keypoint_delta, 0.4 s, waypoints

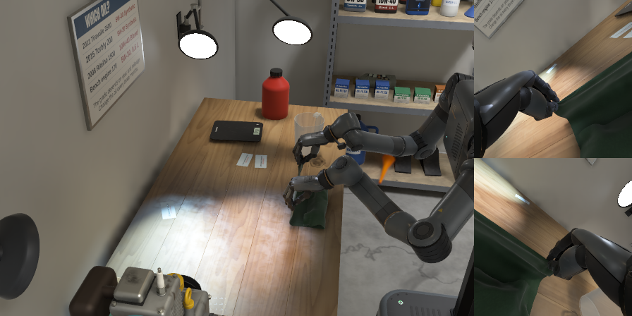R 236 1039 1631, -25 97 5, -95 -25 21, 0, tips 17 45 120, 24 57 125, 6 55 123, -13 51 121. L 183 1037 1375, -26 96 5, 95 27 -19, 0, tips 17 -46 121, 24 -57 126, 6 -55 124, -13 -49 121. Base. Camera 1126, 0 53 85, 100 1 0

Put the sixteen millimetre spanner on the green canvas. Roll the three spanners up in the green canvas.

R659555469402457520410441519t504526486i498479491m500492496r500501500 L660556468407461520408440520t505473485i498524489m500511495r500500500 B500500500
